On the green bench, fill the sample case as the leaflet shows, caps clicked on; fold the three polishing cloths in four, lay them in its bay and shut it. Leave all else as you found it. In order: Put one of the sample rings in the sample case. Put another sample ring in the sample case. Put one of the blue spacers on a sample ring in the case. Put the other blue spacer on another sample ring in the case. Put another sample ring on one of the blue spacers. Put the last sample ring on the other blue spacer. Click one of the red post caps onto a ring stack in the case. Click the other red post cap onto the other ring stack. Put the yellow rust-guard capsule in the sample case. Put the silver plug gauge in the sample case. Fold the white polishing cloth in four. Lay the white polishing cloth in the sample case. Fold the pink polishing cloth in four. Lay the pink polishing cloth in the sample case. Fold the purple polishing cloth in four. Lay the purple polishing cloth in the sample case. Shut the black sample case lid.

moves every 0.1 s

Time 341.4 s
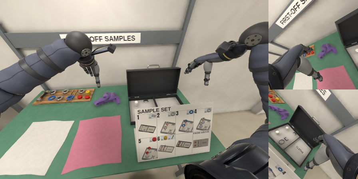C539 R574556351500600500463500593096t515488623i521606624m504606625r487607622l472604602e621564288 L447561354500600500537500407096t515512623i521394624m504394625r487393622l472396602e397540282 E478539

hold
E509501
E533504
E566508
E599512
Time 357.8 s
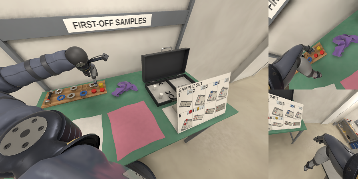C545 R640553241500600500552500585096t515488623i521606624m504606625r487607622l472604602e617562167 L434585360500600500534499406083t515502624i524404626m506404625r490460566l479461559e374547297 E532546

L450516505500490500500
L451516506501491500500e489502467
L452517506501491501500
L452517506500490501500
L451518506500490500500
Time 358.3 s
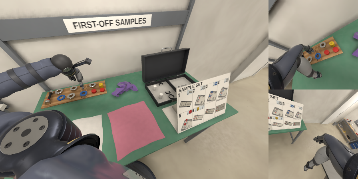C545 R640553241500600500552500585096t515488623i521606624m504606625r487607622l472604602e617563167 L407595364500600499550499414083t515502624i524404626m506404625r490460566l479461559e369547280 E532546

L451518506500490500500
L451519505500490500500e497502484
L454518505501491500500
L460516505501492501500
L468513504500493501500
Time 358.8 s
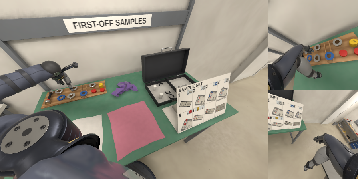C545 R640553241500600500552500585096t515488623i521606624m504606625r487607622l472604602e618563167 L383604366500600500564500423083t515502624i524404626m506404625r490460566l479461559e368547273 E532546

L476510503500495500500
L484506502500497500500
hold
L499500500
hold
hold
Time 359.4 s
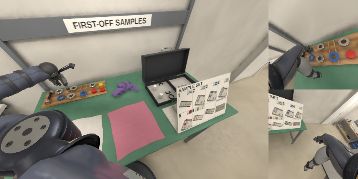C545 R640553241500600500552500585096t515488623i521606624m504606625r487607622l472604602e617562167 L377606367500600500567499426083t515502624i524404626m506404625r490460566l479461559e368546272 E532546

L496504503
L491509505501499500500
L486514507
L484518509e500504507
L482523510e500504509
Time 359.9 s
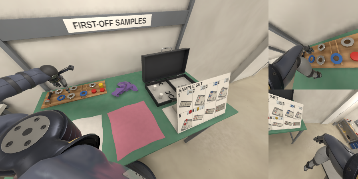C545 R640553241500600500552500585096t515488623i521606624m504606625r487607622l472604602e617562167 L372612370500600500567500426083t515502624i524404626m506404625r490460566l479461559e368547275 E532546

L483526510e500503511
L485529508500500501500e501503513
Re500501500 L488530507e502504514
L491531505
L494532504
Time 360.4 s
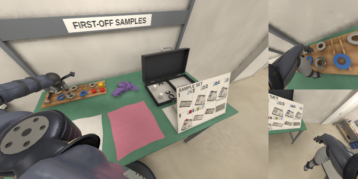C545 R640553241500600500552500585096t515488623i521606624m504606625r487607622l472604602e617562167 L365628374500600500567500426083t515502624i524404626m506404625r490460566l479461559e369549282 E532546

L497530502
L499524501
L500518500
L500513499
L500507499
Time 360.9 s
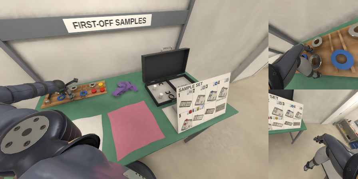C545 R640553241500600500552500585096t515488623i521606624m504606625r487607622l472604602e617562167 L364640375500600500567500426083t515502624i524404626m506404625r490460566l479461559e371549288 E532546

hold
hold
hold
Lt500495500i500504500m500505500
hold
Lt500495500i500504500m500505500
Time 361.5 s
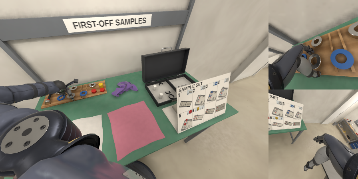C545 R640553241500600500552500585096t515488623i521606624m504606625r487607622l472604602e617562167 L364641375500600500567500426075t515498624i524408626m506408625r490460566l479461559e371550288 E532546

Lt500495500i500504500m500505500
Lt500495500i500504500m500505500
Lt500495500i500504500m501505500
Lt500495500i500504500m501505500
Lt500496500i500504500m500505500
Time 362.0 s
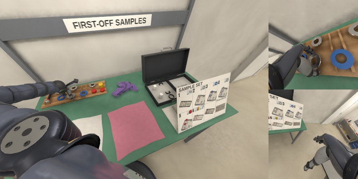C545 R640553241500600500552500585096t515488623i521606624m504606625r487607622l472604602e617562167 L364641375500600500567500426062t515491624i524413626m507415625r490460566l479461559e371550288 E532546

Lt500496500i500505500m500505500
Lt500496500i500505500m500505500
Lt500496500i500505500m500505500
Lt500501500i500505500m500501500
Lt500499500i500501500
Lt500491500i500504500m500504499r500500499l500500499
Lt501481498i499507499m500509498r500500497l500500497
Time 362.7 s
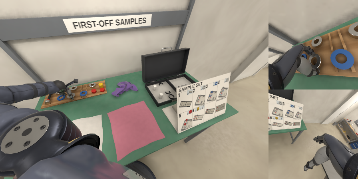C545 R640553241500600500552500585096t515488623i521606624m504606625r487607622l472604602e617562167 L364641375500600500567500426054t515488625i524419626m506419625r490460565l479461559e371550288 E532546

Lt501475496i499511499m500512497
Lr500500497
Lt502476495i499512498m500513497r500500497l501499498
Ll501499498
Lr500500497l501499498
Lt502476496r500500497l500500498
L500494500
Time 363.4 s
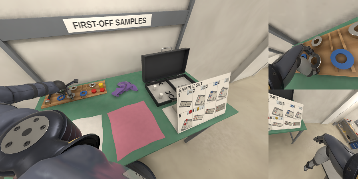C545 R640553241500600500552500585096t515488623i521606624m504606625r487607622l472604602e617562167 L364641375500600500567500426052t515487624i524420625m507420625r491460559l479460554e371550288 E532546

L501485500500501500500r500499498l500500498
L504475499500503500500
L509466498500507500500e495499480
L520465498500509500500r499499499l500499499
L534470498501510499500
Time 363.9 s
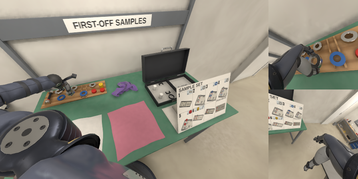C545 R640553241500600500552500585096t515488623i521606624m504606625r487607622l472604602e618562167 L370626374500600500559501419052t515487624i524420625m507421625r490459557l479459552e370549281 E532546

L544478498500511500500
L548483499500510500500r500499499
L550487501500510500500
R500500500 L550491501500510500500e502502512
L550493503500511499500e504504514
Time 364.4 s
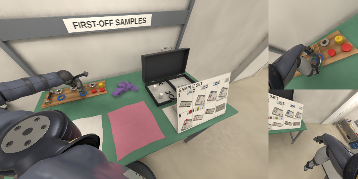C545 R640553241500600500552500585096t515488623i521606624m504606625r487607622l472604602e617562167 L397619374499600501542501409052t515487624i524420625m507421625r490458556l478458551e370547282 E532546

L551495504499512499500
L551497505499513500500
L551497506500513500500
L551497507500513500500
L551497507500513499500
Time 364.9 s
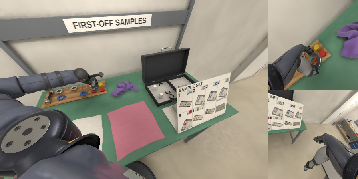C545 R640553241500600500552500585096t515488623i521606624m504606625r487607622l472604602e617562167 L424618378500600500519500402052t515487624i524420625m507421625r490458556l478458551e374548295 E532546

L551497508500513499500
L551497508500512500500
L551497508500512500500
R501500499 L550498509500512499500
L550498509500513499500
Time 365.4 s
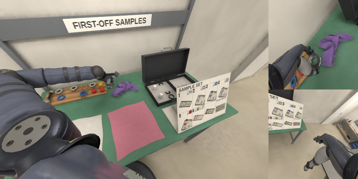C545 R640553241500600500552500585096t515488623i521606624m504606625r487607622l472604602e617562167 L452617382500600500496500400052t515487624i524420625m507421625r490458556l478458551e383549313 E532546

L550497509501513500500
L550497508501512500500e528500532
L550498509500512500500e529497530
L550498509500512499500
L550498508500512499500
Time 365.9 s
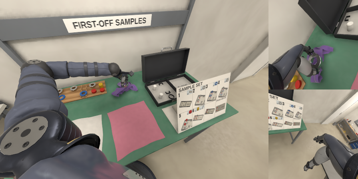C545 R640553241500600500552500585096t515488623i521606624m504606625r487607622l472604602e617562167 L479617387501600500473500404052t515487624i524420625m507421625r490458556l478458551e398549329 E532546

L550498508501513500500
L550498508501513500500
L550499507500511500500
L550501507500509500500e539498519
L550503507500509499500
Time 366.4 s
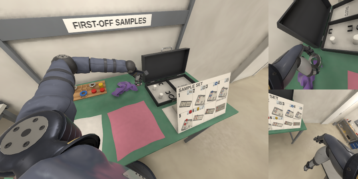C545 R640553241500600500552500585096t515488623i521606624m504606625r487607622l472604602e617562167 L506617392500600500454500411052t515487624i524420625m507421625r490458556l478458551e419549341 E532546

L550505508501509499500
L549507507501508499500
L549509507500508500500
L545509507501508500500
L540508505501507499500e537506503
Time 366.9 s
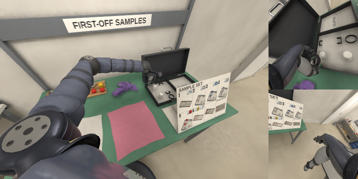C545 R640553241500600500552500585096t515488623i521606624m504606625r487607622l472604602e617562167 L532622395500600500440500420052t515487624i524420625m507421625r490458556l478458551e442553347 E532546

R499500500 L530506504501505499500e531504502
L522504503501504500500
L513502502
R500499499 L506500501
L500499500500500499500
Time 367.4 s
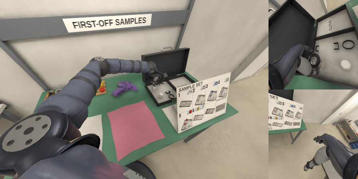C545 R640553241500600500552500585096t515488623i521606624m504606625r487607622l472604602e617562167 L541624397500600500436500423052t515487624i524420625m507421625r490458556l478458551e454555347 E532546

hold
hold
L500499500
hold
L500500500
L500501500500500501500
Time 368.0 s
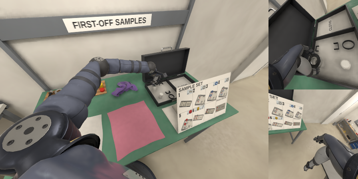C545 R640553241500600500552500585096t515488623i521606624m504606625r487607622l472604602e617562167 L541624397501600500436501423052t515487624i524420625m507421625r490458556l478458551e453555347 E532546

L500502500
L500503500
L500504500
L500504500
L500504500
